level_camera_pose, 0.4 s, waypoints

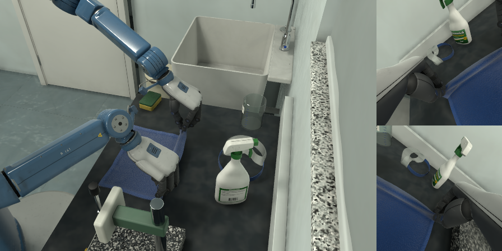R -83 878 696, -1 100 1, 96 2 -27, 0, tips 21 54 177, 30 76 179, 5 73 179, -18 70 173, -40 73 155. L -13 876 965, -2 100 1, -96 -2 28, 0, tips 21 -54 177, 30 -67 177, 6 -71 179, -18 -70 173, -39 -72 155. Camera 1775, 0 67 74, 100 0 0
R479719424499600501596502473000t500500500i500500500m500500500r500500500l500500500 L497719491498600501404498528000t500500500i500500500m500500500r500500500l500500500

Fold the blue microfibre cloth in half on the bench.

R459709431498600501596503473000t501516495i499491497m501494497r500501500 L477709496498600500404498528000t501484495i499504498m500505498l500499500
